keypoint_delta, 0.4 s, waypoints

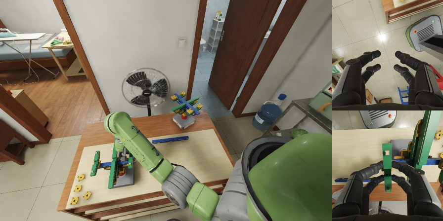R -177 627 315, 0 100 0, -99 0 -16, 12, tips 18 -14 146, 18 14 146, -18 14 146, -18 -14 146. L -575 638 -25, 0 100 0, 99 0 -14, 31, tips 18 24 146, 18 -23 146, -18 -24 147, -18 24 146. Base. Head -25 45. Camera 1683, 0 70 71, 100 0 0

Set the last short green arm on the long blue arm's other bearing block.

R503506500489499501513499504t500513494i500481491m500480491r500519491 L500500500504500499495500501t500500500i500500500m500500500r500500500 B500500500 E500500
